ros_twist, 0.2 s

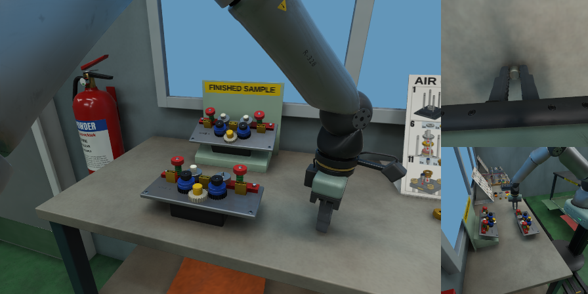R 525 -210 14, 0 0 -100, -97 26 0, 15. Base. Camera 92 -137 345, 87 29 -39, 31 -95 -1

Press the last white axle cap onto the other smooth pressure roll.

twist: {linear: {x: 0.000, y: 0.000, z: 0.000}, angular: {x: 0.00, y: 0.00, z: 0.00}}
gripper: {position: 0.011}
cmd_vel: {linear: {x: 0.000, y: 0.000}, angular: {z: 0.00}}
